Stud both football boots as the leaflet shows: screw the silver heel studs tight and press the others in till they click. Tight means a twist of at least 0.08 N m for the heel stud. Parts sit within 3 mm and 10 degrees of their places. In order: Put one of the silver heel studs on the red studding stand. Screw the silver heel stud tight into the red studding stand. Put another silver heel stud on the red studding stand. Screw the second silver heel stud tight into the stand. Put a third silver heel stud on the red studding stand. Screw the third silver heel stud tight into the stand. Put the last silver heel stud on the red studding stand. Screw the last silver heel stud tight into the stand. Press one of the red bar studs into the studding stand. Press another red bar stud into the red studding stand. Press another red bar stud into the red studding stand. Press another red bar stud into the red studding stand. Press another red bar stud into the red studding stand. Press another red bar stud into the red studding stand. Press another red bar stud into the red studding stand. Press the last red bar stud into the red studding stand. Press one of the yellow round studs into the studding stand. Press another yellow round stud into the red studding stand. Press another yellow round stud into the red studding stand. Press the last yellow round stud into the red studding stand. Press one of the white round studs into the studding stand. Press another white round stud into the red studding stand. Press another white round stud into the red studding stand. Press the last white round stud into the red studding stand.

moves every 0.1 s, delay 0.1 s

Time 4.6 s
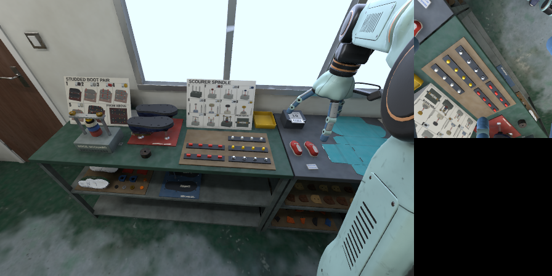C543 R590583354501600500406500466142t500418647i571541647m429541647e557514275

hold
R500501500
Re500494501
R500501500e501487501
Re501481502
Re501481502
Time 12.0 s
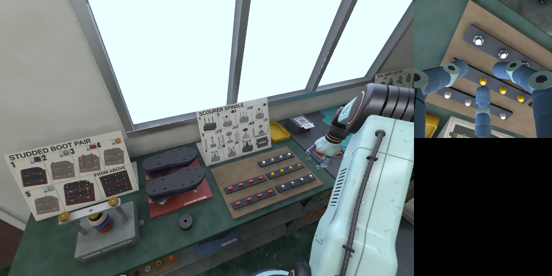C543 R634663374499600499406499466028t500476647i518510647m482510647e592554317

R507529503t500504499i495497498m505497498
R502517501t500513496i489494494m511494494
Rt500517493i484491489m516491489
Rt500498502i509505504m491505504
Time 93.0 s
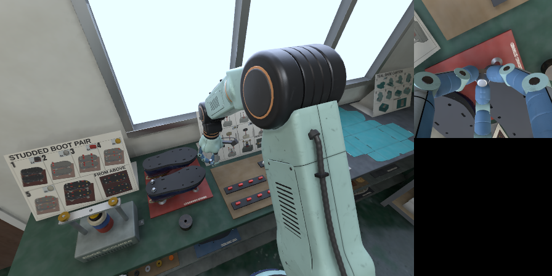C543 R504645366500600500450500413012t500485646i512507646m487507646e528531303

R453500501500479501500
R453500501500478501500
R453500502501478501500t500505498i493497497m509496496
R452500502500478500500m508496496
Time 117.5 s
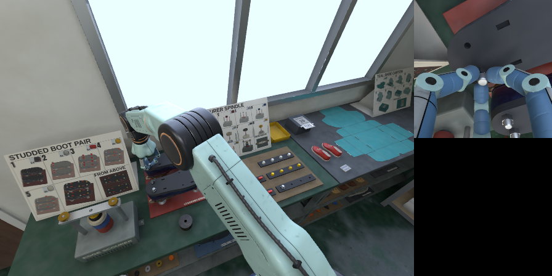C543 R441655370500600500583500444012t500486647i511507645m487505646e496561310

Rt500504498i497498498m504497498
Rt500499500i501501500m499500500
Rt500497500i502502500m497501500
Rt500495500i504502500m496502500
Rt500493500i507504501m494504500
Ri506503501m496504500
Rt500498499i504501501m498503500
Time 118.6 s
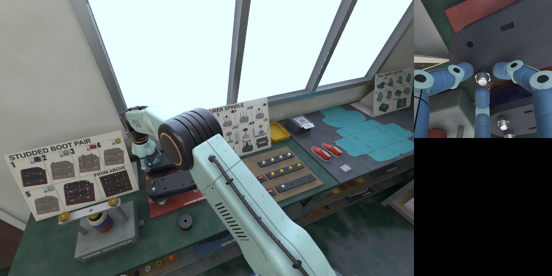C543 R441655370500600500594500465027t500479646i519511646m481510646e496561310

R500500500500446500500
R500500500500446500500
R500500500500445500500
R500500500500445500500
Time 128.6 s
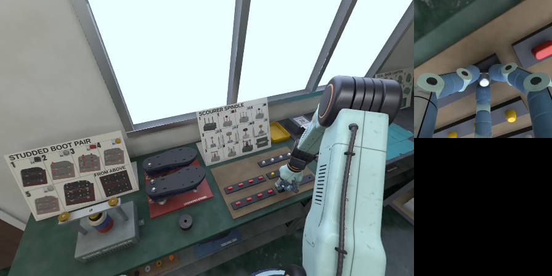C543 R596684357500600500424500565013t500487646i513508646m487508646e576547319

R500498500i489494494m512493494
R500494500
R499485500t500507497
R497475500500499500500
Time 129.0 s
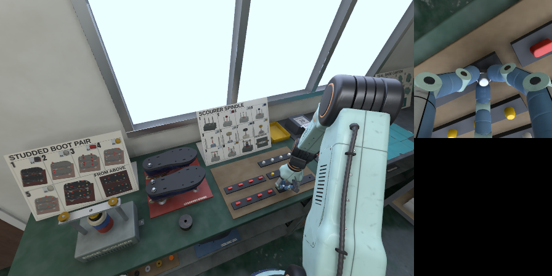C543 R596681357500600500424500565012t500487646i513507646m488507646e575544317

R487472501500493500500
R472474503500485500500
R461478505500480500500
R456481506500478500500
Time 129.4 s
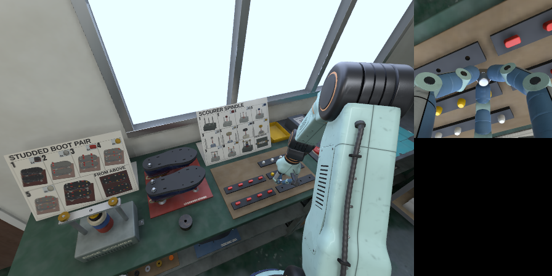C543 R585670359500600500413500549012t500487646i513507646m488507646e567536312

R455484505500477500500
R455484506500477501500
R455483506499477501500
R455483505499477500500
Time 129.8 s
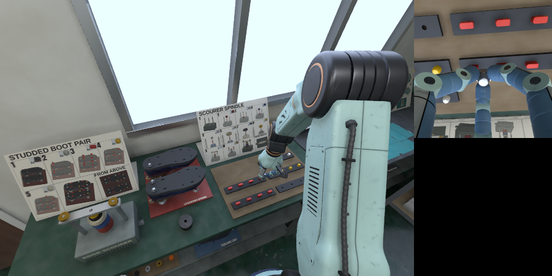C543 R565662361500600500401500516012t500487646i513507646m488507646e556531308

R454483505500477500500
R454483506500477501500
R455484506500477501500
R455484505500477501500
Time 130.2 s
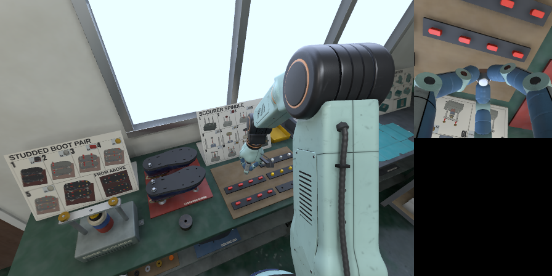C543 R545655364501600500402501481012t500487646i513507646m488507646e546529305

R455484505500477501500i489496495
R455484505500477501500
R454486506500477501500
R453489506500477500500
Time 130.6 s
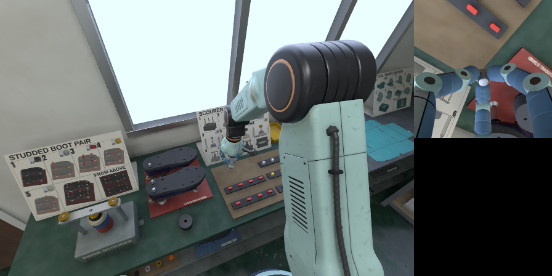C543 R525648366500600500415500448012t500487646i513507646m488507646e538528303

R453493506500477500500
R453495506500477501500
R451497506500476501500
R451499506500476501500
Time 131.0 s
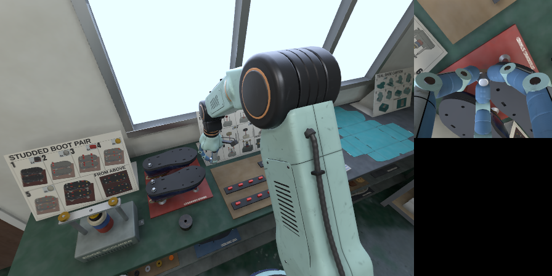C543 R504646369500600500439500421012t500487646i513507646m488507646e529531304

R453500506500477501500
R453501506500477501500
R452501506500478500500
R452500505500478500500
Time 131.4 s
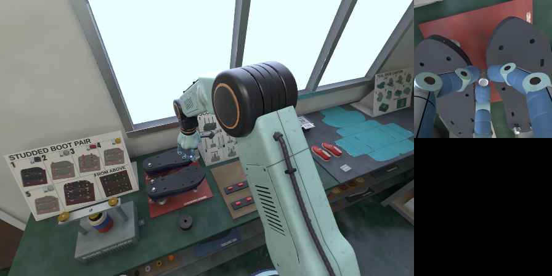C543 R483646372501600500470500405012t500487646i513507646m488507646e519539308

R452500505500477501500
R452500506500476501500
R452501506501477501500
R452501506501477501500
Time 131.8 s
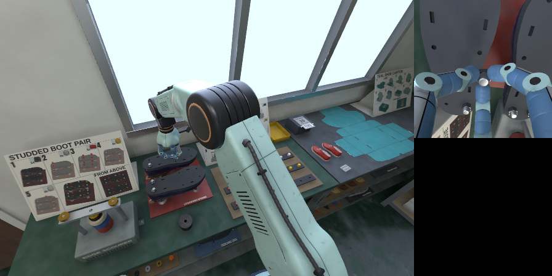C543 R461646375501600500505500400012t500487646i513507646m488507646e508549310

R453500506500477501500
R452500506500477501500
R459505505500481501500
R470513504500486501500
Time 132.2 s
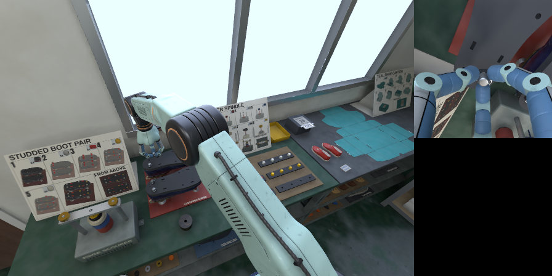C543 R442646377500600499538499407012t500487646i513507646m488507646e497565313

R484513503501492501500
R494506501
R499501500
hold
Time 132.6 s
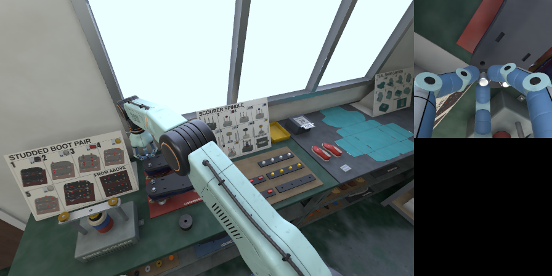C543 R437650378500600500544500410012t500487646i513507646m488507646e494571314

R500500500500500500500
hold
hold
R500506502
R501511504
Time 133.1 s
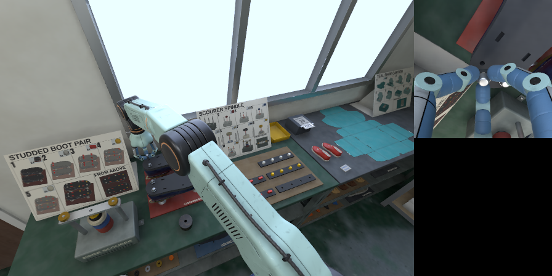C543 R437651379500600500544500410012t500487646i513507646m488507646e494572315

R501511503
R500508501t500508496i488495494m511494495
R500506500
R500504500
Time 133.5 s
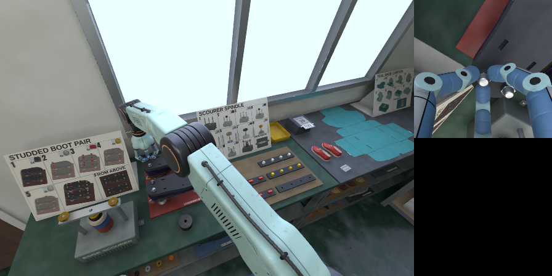C543 R437655379500600500544500410012t500487646i512508646m488507647e493574315

R500502500
hold
hold
R500501500500523500500
R500501500500546500500
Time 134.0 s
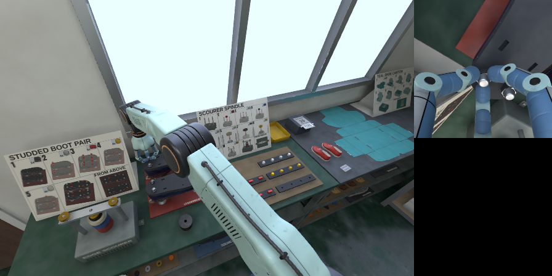C543 R437655379500600500532500405012t500487646i512508646m488507647e493574315

R500501500499554500500
R500501500499555500500
R500501500500555500500
R500501500500555499500
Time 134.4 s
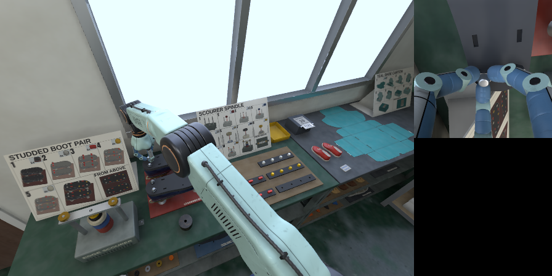C543 R437655379500600500452500412012t500487646i512507646m488507647e493573315

R500501501499555500500
R499501501499555500500
R499501500500555500500
R499501500500554500500
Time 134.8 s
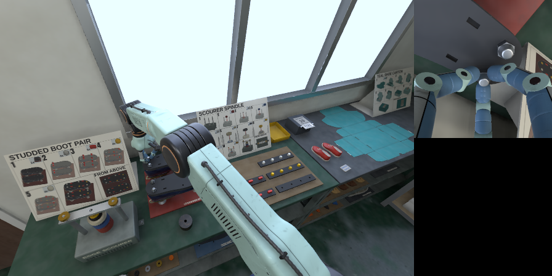C543 R437655379500600500403500477012t500487646i513507646m488507647e493574315

R500501501499554500500
R500501501499554500500
R499501501500555500500
R499501501500554500500
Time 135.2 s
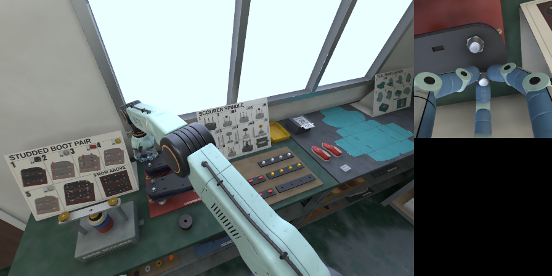C543 R437655379500600500417500556012t500487646i513507646m488507647e493574315

R500501501500554500500
R500501501500555500500
R499500501500555500500
R499500501499554500500
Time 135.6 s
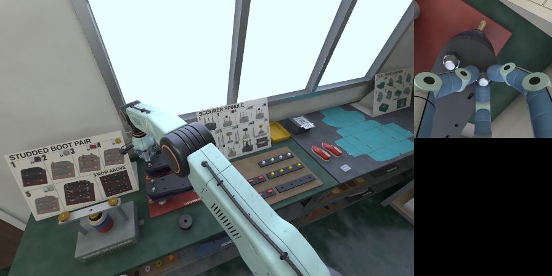C543 R437655379500600500485500599012t500486646i512507646m488507647e493574315

R500501501499554500500t500508497i488497495
R500501501500554500500
R500501501500554500500
R500501501500555500500
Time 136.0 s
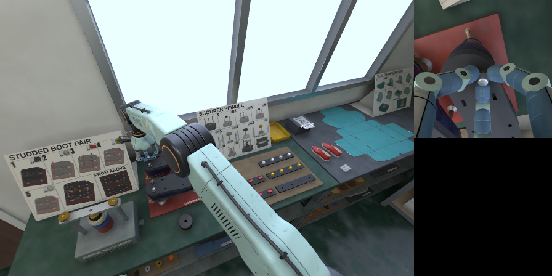C543 R437655379500600500562500578012t500486646i512507646m488506647e493574316

R500501501500554500500
R500501501500554500500
R500501501500554500500
R500501501500555499500
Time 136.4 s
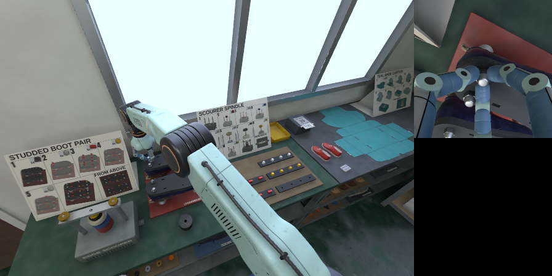C543 R437655379499600500600501507012t500487646i512507646m488507647e493574315

R500501501499554499500
R500501501500550500500i490496494m513495493
R501501501500532500500
hold
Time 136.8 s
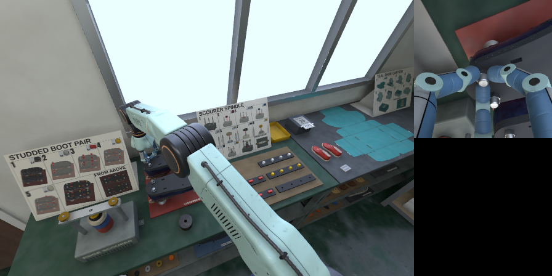C543 R437655379500600500582500443012t500487646i512508646m488507647e493574315

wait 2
Rt500503498i495497498m506497497
Rt500501500i500500501m501500500
Rt500498500i502501500m498501500
Rt500496500i503502500m497502500
Rt500493499i506504499m494504499
R500500500500500500500t500493500i505503500m494504499
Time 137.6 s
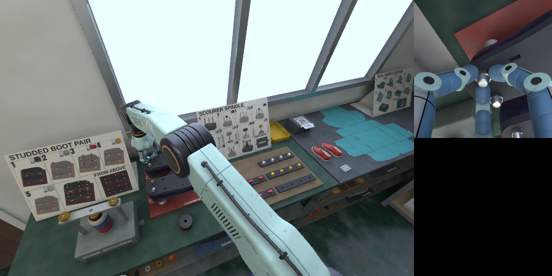C543 R438655379500600500581500442018t500484646i514509646m485509647e493574315

Ri503501501m497502500
Rt500498501m499500500
R500499500500487500500
R500496499500465500500
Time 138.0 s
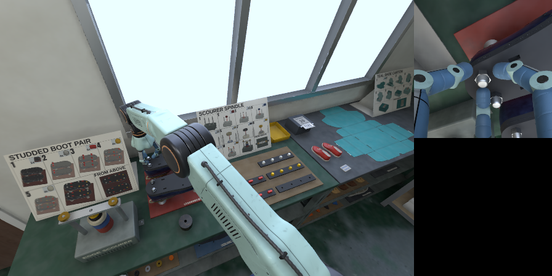C543 R438655379500600500583500444028t500478647i518511647m481511647e493574315

R500496499500450500500i501500500
R500498500500447500500
R500500500500446501500
R500500500500445501500
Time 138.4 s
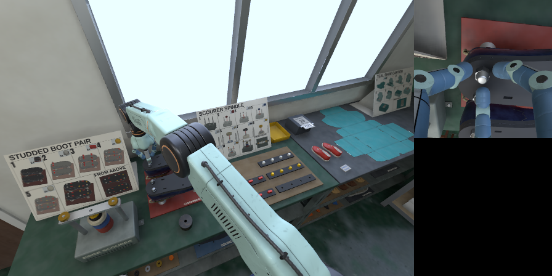C543 R438654379500600500599500514028t500478647i519511647m481511647e494574315

R500500500501445500500
R500500500501445500500
R500500500500446500500
R500500500500445500500
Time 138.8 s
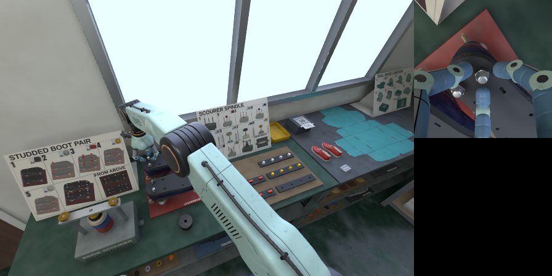C543 R438654379500600500557500582029t500478647i519511647m481511647e493573315

R500500500500445500500
R500499500500446500500
R500500500500445500500
R500500500500446500500
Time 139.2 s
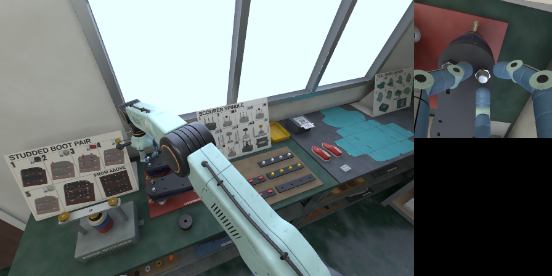C543 R438654379500600500478500597029t500478647i519511647m481511647e493573315

R500500500500445500500
R500500500500445500500
R500500500500445500500
R500500500500445500500
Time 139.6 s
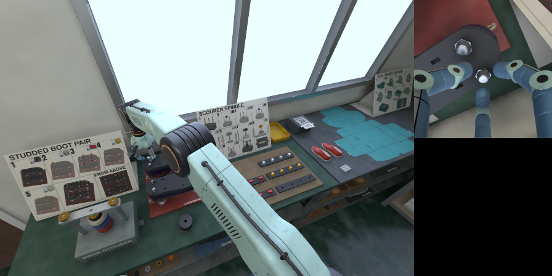C543 R438654379500600500413500549029t500478647i519511647m481511647e493574315

R500500500500444500500
R500501500500445500500
R500500500500445500500
R500500500500446501500
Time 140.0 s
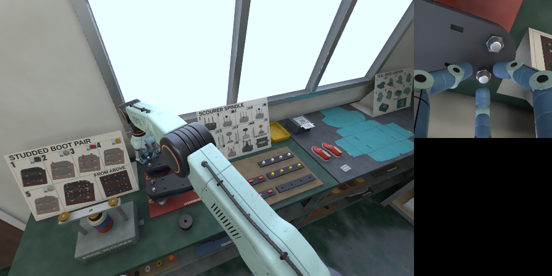C543 R438654379500600500405500467029t500478647i519511647m481511647e493574315

R500500500500445501500
R500500500501445500500
R500500500501445500500
R500500500500445500500
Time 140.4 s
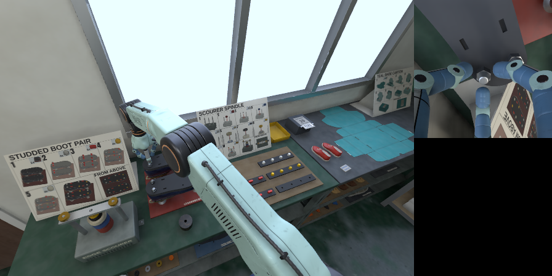C543 R438654379500600500460500408029t500478647i519511647m481511647e494574315

R500501500500445500500
R500503500501445501500
R500503500501457501500
R500501500500480500500
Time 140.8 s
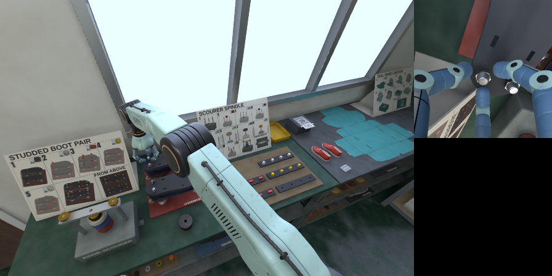C543 R438655379500600500539500408029t500478647i519511647m481511647e494573315

hold
hold
R500500500500500500500
hold
hold
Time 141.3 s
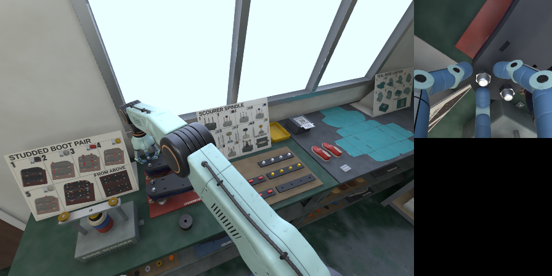C543 R437655379500600500548500412029t500478647i519511647m481511647e493574315

Rt500505500i495497500m505497500
hold
Rt500506500i495497500
Rt500506500i495497500m505497500
Rt500505500i495497500m505497500
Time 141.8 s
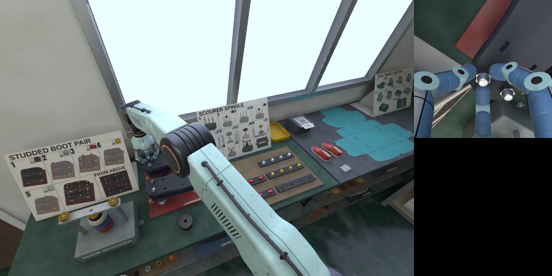C543 R437655379500600500548500412017t500484647i514508647m485508647e493574315

Rt500502499i496498498m503498498
Rt500507496i490495494m510495494
Rt500512493i485492490m515491490
R500500500500512500500t500513493i483491490m517490490
R500500500500532500500
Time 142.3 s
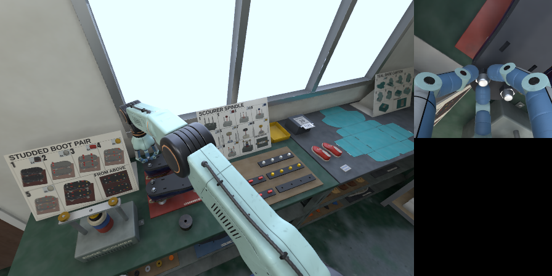C543 R438655379500600500546500411013t500486646i512507646m486508646e494574315

R500500500500547500500
R500499500500551500500m516492490
R500499500500551500500i486490490
R500500500499551500500
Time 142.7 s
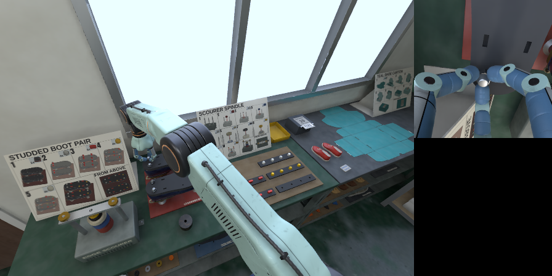C543 R438655379500600500480500402013t500487646i511507646m486507646e494573315

R500499500499551500500
R500499500500550499500
R500499500500552499500
R500499500500552500500
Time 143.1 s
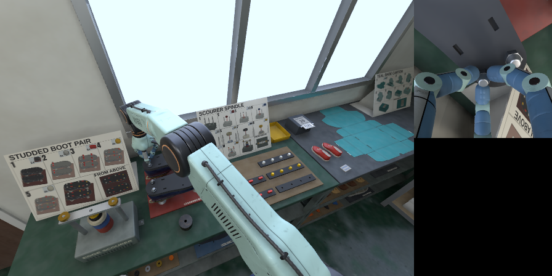C543 R438655379500600500417500445013t500486646i512507646m487507646e493574315

R500499501500551500500
R500499501500551500500
R500499501500552500500
R500499501500551500500
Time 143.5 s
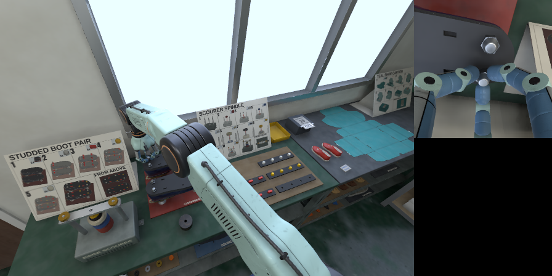C543 R438655379500600500402500520013t500486646i512507646m487507646e493574315

R500499501500550500500
R500499501500551501500m515493492
R500499501500551501500
R501499501499551500500
